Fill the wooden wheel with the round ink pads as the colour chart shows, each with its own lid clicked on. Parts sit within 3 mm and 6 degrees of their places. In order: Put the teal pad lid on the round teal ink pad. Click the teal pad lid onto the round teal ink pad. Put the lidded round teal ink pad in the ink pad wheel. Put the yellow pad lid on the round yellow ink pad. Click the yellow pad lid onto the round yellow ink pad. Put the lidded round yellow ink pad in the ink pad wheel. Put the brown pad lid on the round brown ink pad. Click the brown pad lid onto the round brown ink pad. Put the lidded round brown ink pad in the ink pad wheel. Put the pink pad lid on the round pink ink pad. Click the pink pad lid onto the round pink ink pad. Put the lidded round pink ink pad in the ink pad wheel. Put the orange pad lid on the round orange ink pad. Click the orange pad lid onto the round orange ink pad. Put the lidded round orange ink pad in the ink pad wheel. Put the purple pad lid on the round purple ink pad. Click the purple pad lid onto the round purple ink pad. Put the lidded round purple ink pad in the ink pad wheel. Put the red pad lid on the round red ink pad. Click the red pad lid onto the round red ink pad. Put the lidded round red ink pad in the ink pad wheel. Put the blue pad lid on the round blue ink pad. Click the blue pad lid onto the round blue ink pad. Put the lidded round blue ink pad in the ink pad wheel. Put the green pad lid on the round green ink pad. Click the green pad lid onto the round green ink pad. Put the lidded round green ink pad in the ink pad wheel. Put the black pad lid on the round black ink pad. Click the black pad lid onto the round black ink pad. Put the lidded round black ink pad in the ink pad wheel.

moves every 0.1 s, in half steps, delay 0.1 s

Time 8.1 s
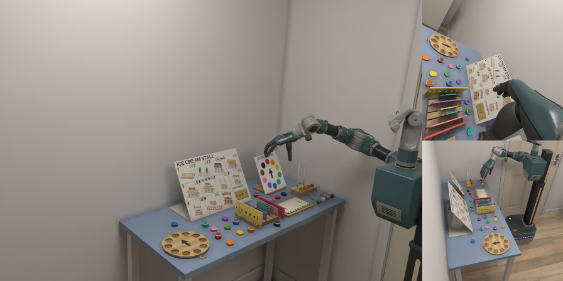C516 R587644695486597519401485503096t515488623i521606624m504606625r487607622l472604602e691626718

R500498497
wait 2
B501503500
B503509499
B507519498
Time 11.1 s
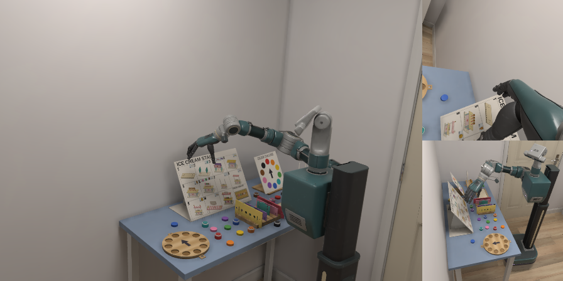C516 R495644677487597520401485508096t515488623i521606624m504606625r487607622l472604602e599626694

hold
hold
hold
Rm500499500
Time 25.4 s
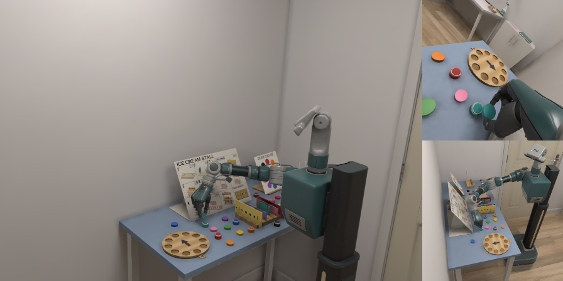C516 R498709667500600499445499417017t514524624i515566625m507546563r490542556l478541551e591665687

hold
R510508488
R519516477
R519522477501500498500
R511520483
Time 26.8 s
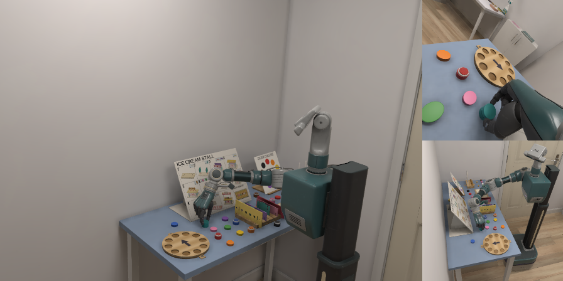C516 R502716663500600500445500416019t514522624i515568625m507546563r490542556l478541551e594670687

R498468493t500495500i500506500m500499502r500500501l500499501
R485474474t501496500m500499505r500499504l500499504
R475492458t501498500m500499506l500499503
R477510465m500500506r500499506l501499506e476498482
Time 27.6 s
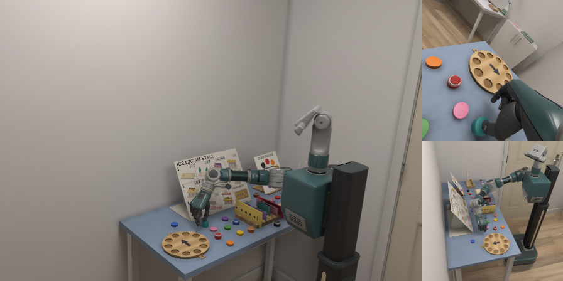C516 R498714657500600500445500417026t515518624i515575625m507544573r490540564l479539559e590668685

hold
hold
Rt501501502
R504536501
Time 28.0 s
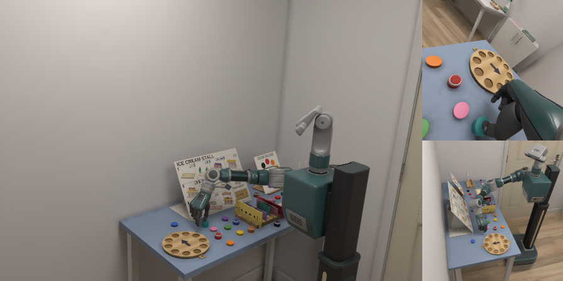C516 R497714657501600502445502417027t515517623i515575625m507543574r490540566l479539559e589668684

R504518501
R504500501
R503490503t501502501
R507486504
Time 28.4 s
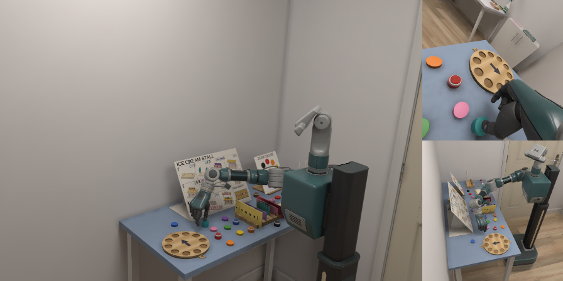C516 R497714657502600501445502416025t515519625i515575625m507543574r490540566l479539559e589668684

R519486518t500500499
R529492537
R524498533
hold
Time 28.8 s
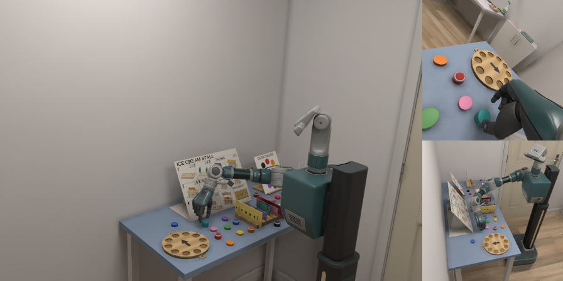C516 R502712663500600500445500417025t515519624i515575625m507543574r490540566l479539559e594668688

hold
hold
hold
R501512498
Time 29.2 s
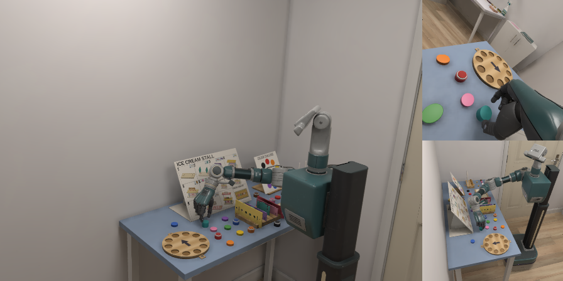C516 R502712663500600500445500416025t515519624i515575625m507543574r490540566l479539559e594668688

R503524500e500508497
R501528498e500506497
R501520498t499502500i500497500
R500514497t499508500i500491500
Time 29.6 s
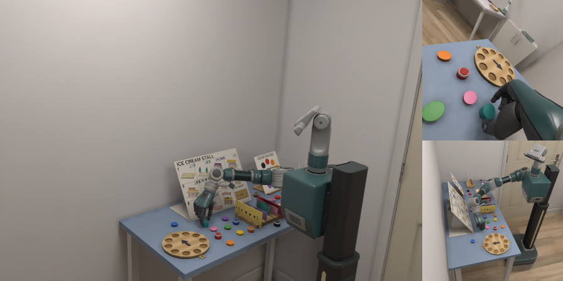C516 R502717663500600500445500417024t515519624i515574625m507543574r490540566l479539559e594669688

Rt500511500i501488500
Rt500511500i501488500
Rt501501499i501497499
Rt501506498i501492497m500500499r500500499l500500499
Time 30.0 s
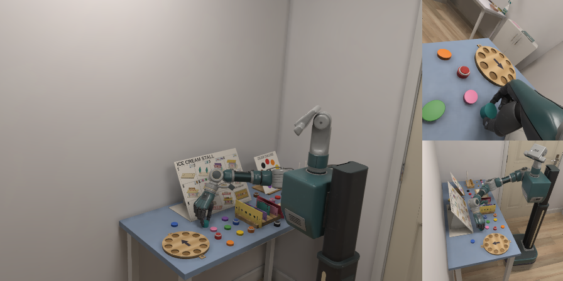C516 R502717663500600500445500416016t515524625i515568626m507543574r490540566l479539559e594670687

R501500498t501512496i502487495m500500497r500500497l501500497
R501490496t501515496i502487496
R500476487i502487497m500500497r500500497l501501497
R497468469m500500497r500500497l501500497
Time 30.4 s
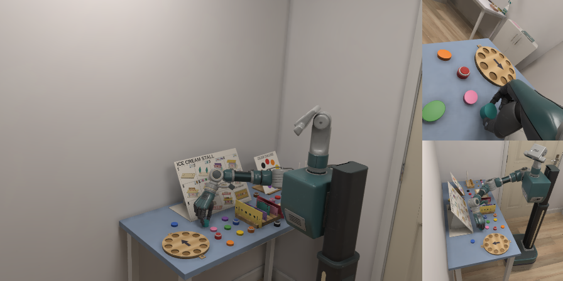C516 R502715663500600500445500417015t515525624i516567625m507543571r490540563l479539556e594669688

R495468449t501514497m500500497l500500498
R492470425m500500497r500500497l500500498
R492474407
R491478399m500500497r500501497l500501498e474490484
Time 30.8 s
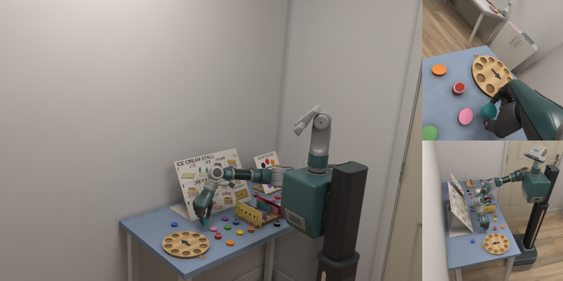C516 R501709649500600500445500416015t515525624i516567625m507543567r490540559l479539554e591667686

R489482397e472472487
R491486399499500502500e466450490
R493490403m500501498r500501499l500501499e467458486
R494494417e470478480
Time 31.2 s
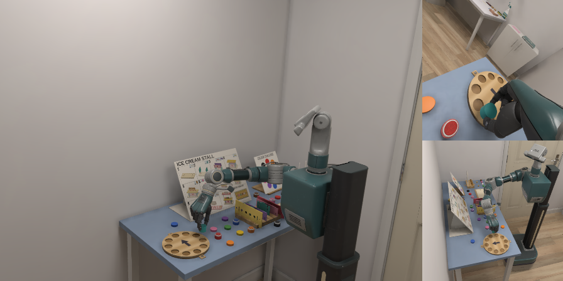C516 R499707631500600500445499416015t515525624i516567625m507543565r490541557l479540552e587662684

R494498432
R497504453t502513497m500501499r499501499l500501499
R499508470
hold
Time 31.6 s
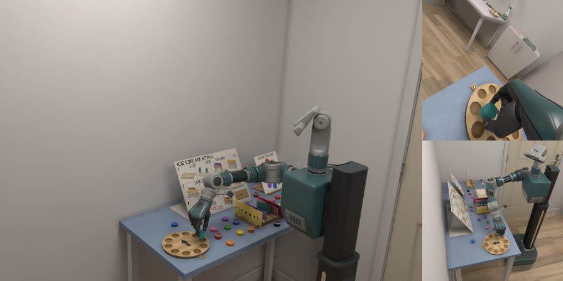C516 R498707619500600499445499416016t515525624i516567625m507545563r490542556l478542551e582659681

R501502496
hold
R501500498
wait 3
R503500500
hold
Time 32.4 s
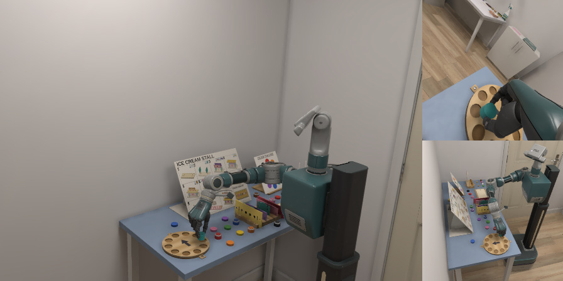C516 R498707618499600499445499416016t515525624i516567625m507545563r490542556l478542551e581660680

hold
hold
R508506491
R517512483
R517520483
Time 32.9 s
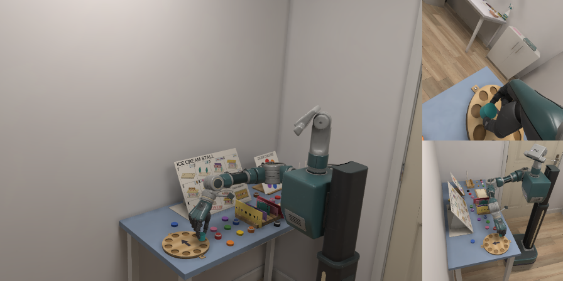C516 R499709617499600499445499416016t515525624i516567625m507545563r490542556l478542551e582661680

R510524488
R505524494
R503522497
R501522498
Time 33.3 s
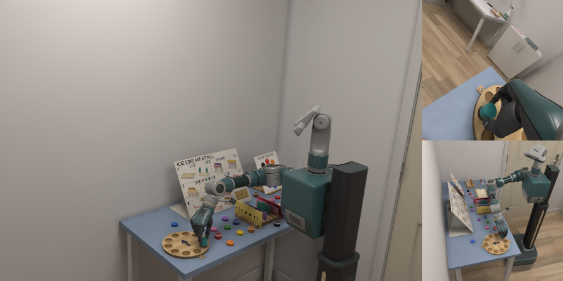C516 R500713615499600499445499416016t516525624i516567625m507545563r490542556l478542551e582663680

R501520498
R501512498
hold
hold
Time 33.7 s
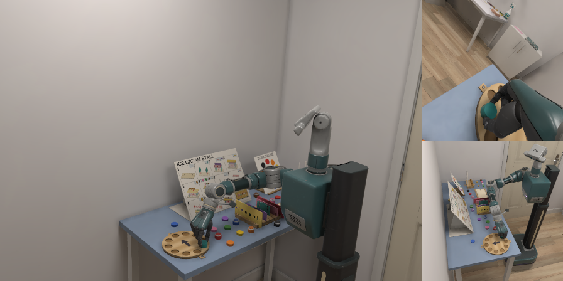C516 R500716615499600499445499416016t516525624i516567625m507545563r490542556l478542551e582665679

R501500498t501507499i501493499
Rt500499500i500499500
R501498498i500501500
R501496498t500499500i500501500
R503488500t500498500i500502500
R509478505t500497500i500503500
R526472516503496505500t500495500i500506500m500499504r500500503l501498502
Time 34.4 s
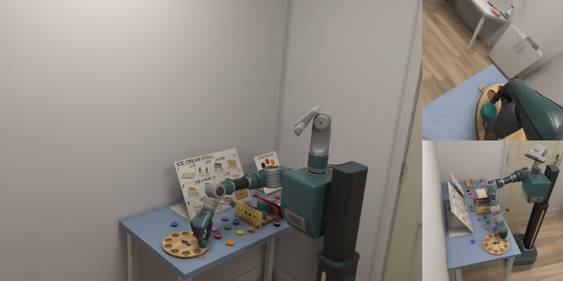C516 R500715615499600499445499416020t515523624i515569626m507545563r490542556l478542551e582664680

R544474529507490511500t500497500m500498507r500499504l500499502e541480542
R565482544508486515500m500498507r501497505l501498505e563484555
R579490553510484519500m499500506r500499506l500499503e584492562
R586498556510482519500m499500505l501498504e593498560
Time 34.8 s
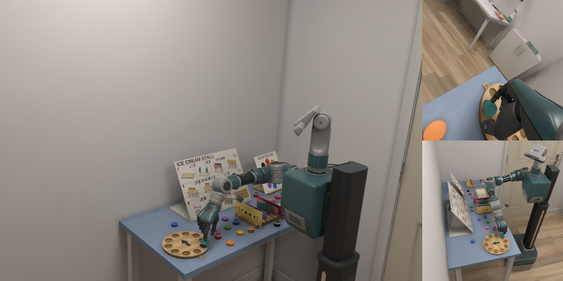C516 R510710623491600503451499413025t515519624i515575626m507543570r490540561l478540555e595661691

R586500556510482519500r500501503l501499503
R585502558510482519500m500500502r500500502
R583502556509482520500l500500502
R582504555506482521500r500500501
